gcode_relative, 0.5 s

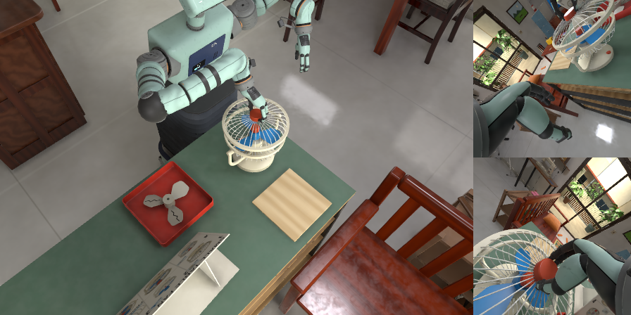R 490 -88 254, 0 0 -100, 100 -2 0, 37, tips 13 13 105, 18 63 106, 3 62 105. L 412 233 221, 0 0 -100, -86 52 0, 58, tips 13 -4 105, 17 -75 106, 3 -75 105. Base. Camera 1000 -688 1230, -38 37 -85, 69 72 1

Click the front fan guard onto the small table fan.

T1 G91 G1 X0.7 Y-1.6 Z-1.3 A0.0 B0.0 C0.0 S21.8
T2 G91 G1 X0.0 Y0.0 Z0.0 A0.0 B0.0 C0.0 S58.3
